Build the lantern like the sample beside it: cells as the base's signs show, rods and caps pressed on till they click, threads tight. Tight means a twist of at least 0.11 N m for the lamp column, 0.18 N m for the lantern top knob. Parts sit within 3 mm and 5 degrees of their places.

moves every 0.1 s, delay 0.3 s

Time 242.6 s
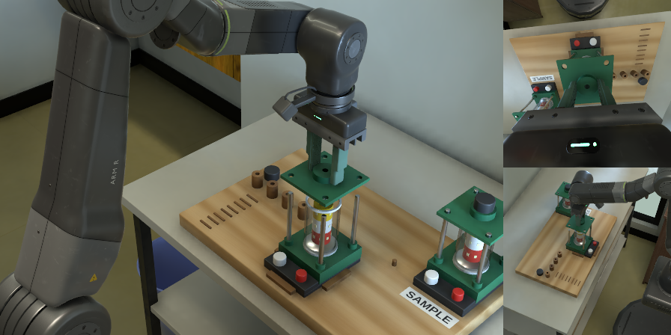C536 R529680496500600500434500575039e463578447

R500504498499501501500
R499506498
R499507499500500500500
R499508500
R500508500
R499508499
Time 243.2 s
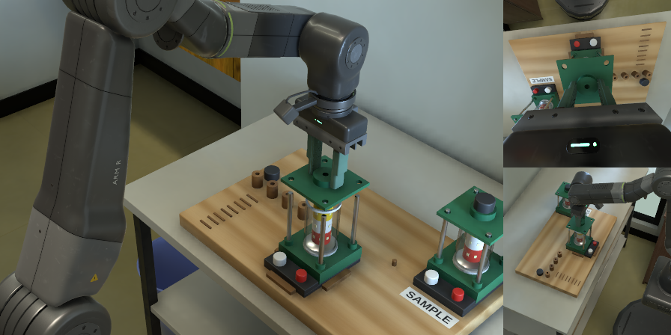C536 R529683496499600499435500576039e464579448

R499508499
R499509499
R499509499
R500506499
R500504499
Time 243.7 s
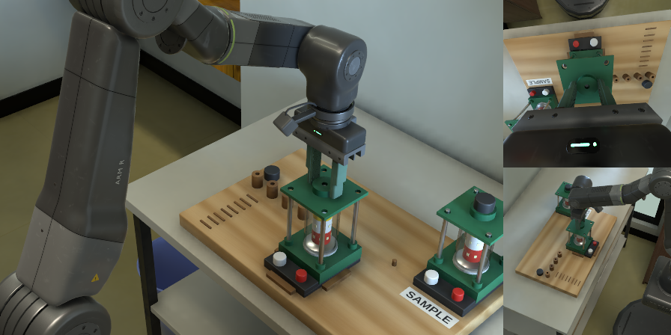C536 R529688496499600500435500576039e465580450

hold
hold
R499500499500500500511
hold
hold
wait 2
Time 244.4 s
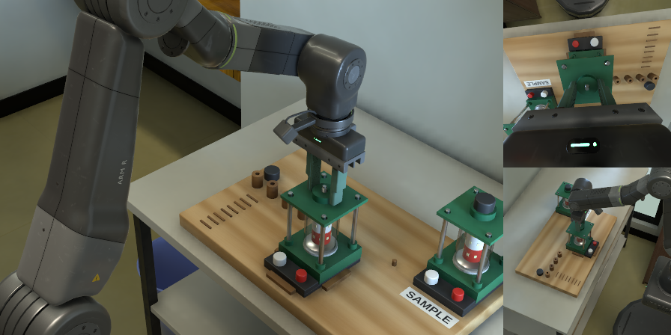C536 R529690496500600500435500576039e467581451

hold
R499498500500500500496
R499490500
R499482501
R496481509
R492485520
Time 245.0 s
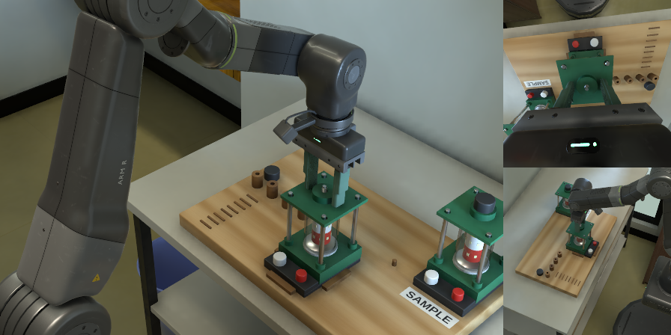C536 R529690496499600499435500576050e467581451

R488495535
R484506546
R482515553
R481519555
R481522555
